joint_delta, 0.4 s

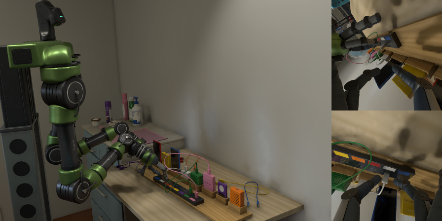R joints -46 -6 116 -54 -84 -82, 465 7 69, 50 19 -84, -63 75 -20, 67, tips 0 -21 146, 12 104 128, -12 21 146. L joints 8 -21 129 16 -69 -93, 459 131 108, 50 -76 -42, 41 63 -65, 66, tips 0 20 145, 12 -104 128, -12 -21 146. Torso joints 558. Base. Camera 161 -1550 748, 21 95 -23, 97 -23 -5

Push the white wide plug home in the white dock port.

R520530458513516493499t500500500i500500500m500500500 L500500500500500500499i500500500m500500500 B500500500
